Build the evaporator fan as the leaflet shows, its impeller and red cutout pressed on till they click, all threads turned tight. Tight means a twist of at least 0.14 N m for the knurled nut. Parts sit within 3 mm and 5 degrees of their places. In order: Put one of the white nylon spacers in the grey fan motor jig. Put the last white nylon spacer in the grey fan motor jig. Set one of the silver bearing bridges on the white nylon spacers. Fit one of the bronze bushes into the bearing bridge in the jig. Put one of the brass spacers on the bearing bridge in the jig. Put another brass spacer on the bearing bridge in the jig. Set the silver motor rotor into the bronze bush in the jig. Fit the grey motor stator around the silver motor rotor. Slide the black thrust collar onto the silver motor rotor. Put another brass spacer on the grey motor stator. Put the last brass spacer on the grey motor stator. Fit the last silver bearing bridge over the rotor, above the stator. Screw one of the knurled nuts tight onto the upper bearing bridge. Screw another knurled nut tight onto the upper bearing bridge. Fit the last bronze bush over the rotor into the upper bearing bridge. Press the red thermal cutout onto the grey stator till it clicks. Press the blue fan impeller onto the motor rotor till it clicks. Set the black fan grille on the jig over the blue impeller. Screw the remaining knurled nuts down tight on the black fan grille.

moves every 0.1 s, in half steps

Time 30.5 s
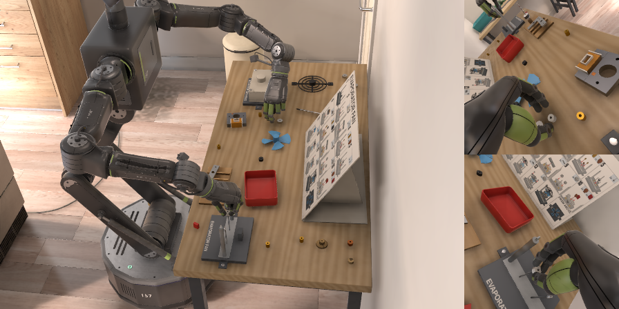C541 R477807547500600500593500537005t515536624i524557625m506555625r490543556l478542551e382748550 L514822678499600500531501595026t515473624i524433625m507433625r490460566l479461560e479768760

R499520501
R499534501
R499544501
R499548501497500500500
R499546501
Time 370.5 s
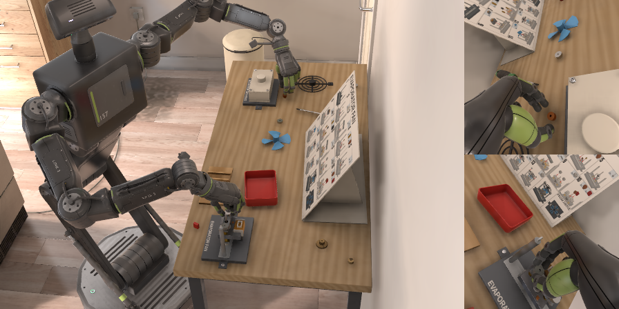C541 R476808548500600500595500533011t515534624i524558626m506561623r490540563l479539557e381773522 L528821716499600499463500593028t515475624i523432625m506432625r490460566l478461560e452746744

R499498499500572500500i497484494r500500497l501500497
R500496497499578499500t505526489l500500498
R500496497499582499500r500501497l500500498
R498496496499586499500
R498496493499588499500t513526489i497489495m500489496r500501497l500501498
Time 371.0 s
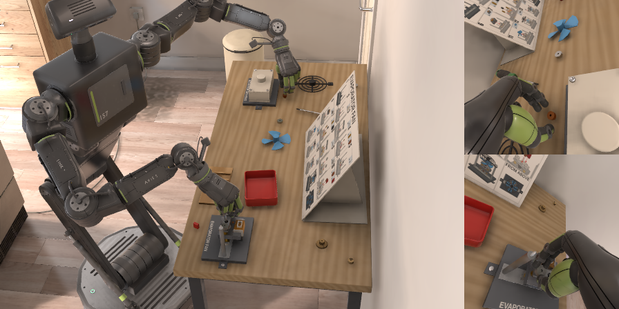C541 R476808549500600500591500459007t505536622i523554625m506563623r490541559l479540554e385776526 L528821716499600499463500593028t515475624i523432625m506432625r490460566l478461560e452746744

R497496492499582499500
R494496492499552499500t519525490m500487495r500501498l500501498e532498524
R494496492
R494496492499506501500t521525490m499486494r500501499l500501499
hold
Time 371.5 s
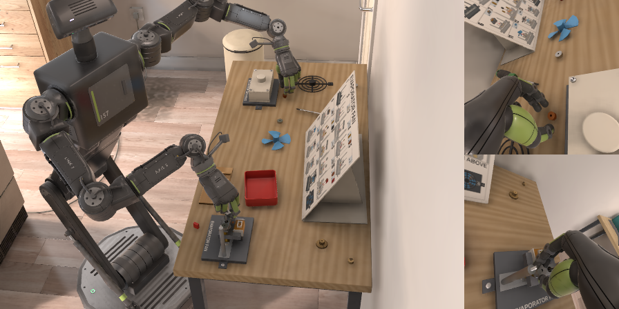C541 R477808549500600500570500429006t504537622i523552624m507563624r490542556l478541551e391777531 L528821716499600499463500593028t515475624i523432625m506432625r490460566l478461560e452746744

Rt522526489r499501499
Rt513525489i499492497
Rt499512495i499494498m500488496r500501500
R488498495500504500500t493495503i500496499m500499500r501500500
R489498498500494500500t491488504i499499499m500505501
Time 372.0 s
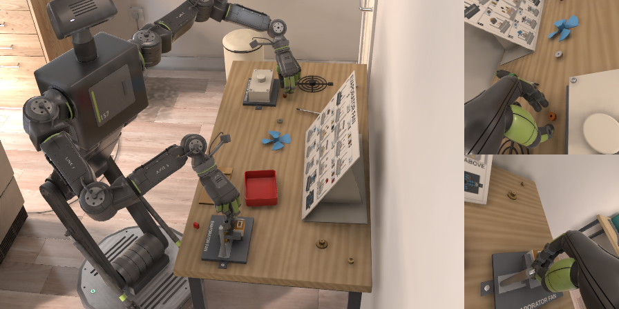C541 R478808548501600500569499428000t525548620i523554625m506561624r490543556l478542551e391776531 L528821716499600500463500593028t515475624i523432625m506432625r490460566l478461560e452746744

R490500496500450503500t491486504i499501499m500507501
R490500493500406503500t491482503i500504499m500508500r500499501
R488502492499392501500t489479504i500508500m500505500r499499502l500499501
R491502492500394500500t490492504i501503501m500494501r499498510l501497509e462472465
R498500493501400499500t495496502i501503501m500489501
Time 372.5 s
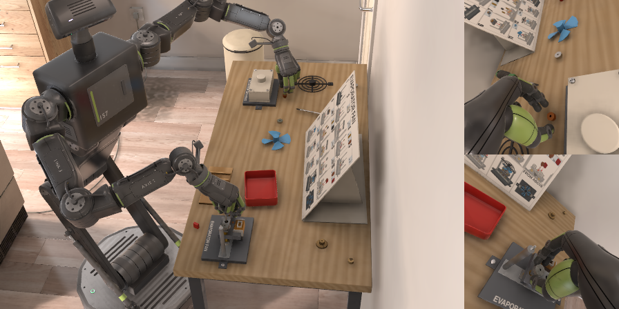C541 R476808548499600499600501494021t515529624i523562625m506568625r490541559l478540553e381773523 L528821716499600500463500593028t515475624i523432625m506432625r490460566l478461560e452746744

R500498497501410499500i501502500m500489500
R499498501501444499500t502507498i500497499m500501498l500500501
R496498502501478499500t503519494i499492497m500498496r500501498l500501498
R494498500t503526490i498488496m500494495r500500497l501500497
R497496500500506500500t503521492i498491497m500495497r500500497l501501497
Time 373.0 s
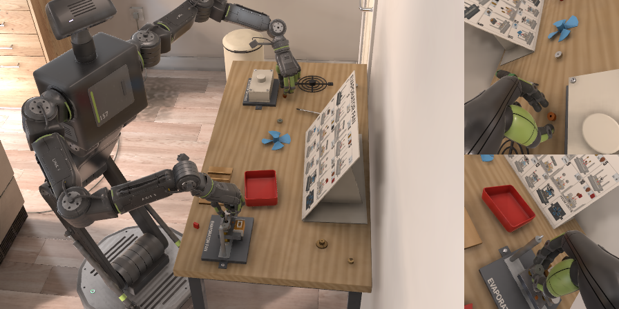C541 R476808548500600500593500537012t514534624i524561624m506561623r490541565l479539558e381771522 L528821716499600499463500593028t515475624i523432625m506432625r490460566l478461560e452746744

R499496501500530500500t504522491i498489496m499493497r500500497l501501497
R499496501499556499500t504517494i498491497m499495498r500500497
R499496501499570499500t506520493i498490497m500494498r500500497l500500498
R500496500501576499500t507523491i498489496m500493497r500500497l500500498
R501496499501582499500t507525489i498488496m500490496l500500498
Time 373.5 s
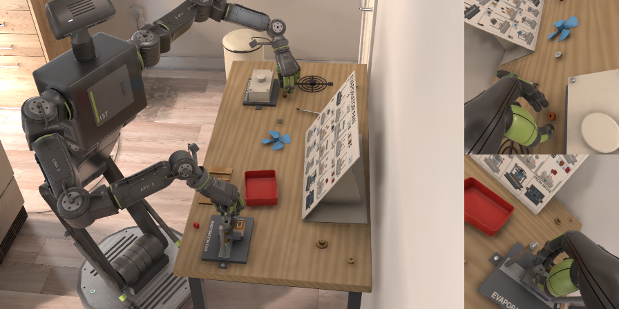C541 R476808548499600500600501490010t513535623i524559624m506562624r490540560l479540554e381773522 L528821716499600499463500593028t515475624i523432625m506432625r490460566l478461560e452746744

R500496497499586499500r500501497l500501498
R500496494499590499500t509526489m500487495l500501498e551500533
R498496493499586499500t512526489m499486494
R498496493499556499500
Rt515526489i498494497m499484493r500501499l500501499
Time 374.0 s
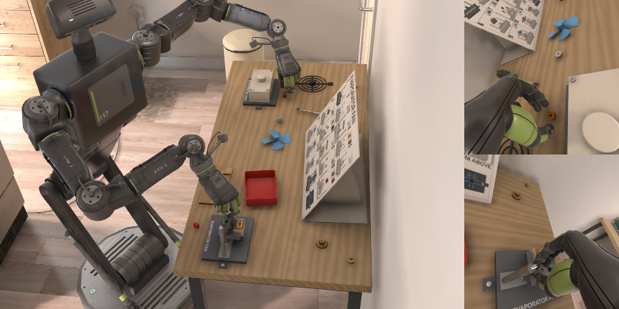C541 R477808549500600500571500430006t513537623i523553623m506564624r490541557l478541551e391774529 L528821716499600499463500593028t515475624i523432625m506432625r490460566l478461560e452746744

hold
Rt507526489i499496499m499482493r500501499
Rt505520493i499497499m499486495
R493498490499504501500t495502500i500499500m500496499
Rt493494501i500501500m501502500
